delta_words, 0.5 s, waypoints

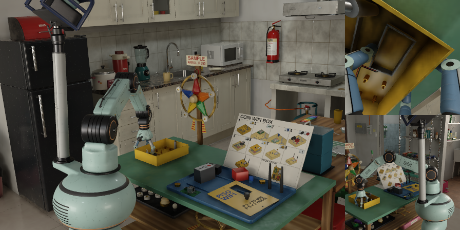R -192 784 2095, 0 100 0, -69 0 72, 66, tips 0 -55 146, 24 25 144, -22 25 144. Base. Camera 804, -1 26 97, 100 5 0

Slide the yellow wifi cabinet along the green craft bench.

R left 3 near 17 cw 9 close 14t500541490i497469494m505465491 B500500500
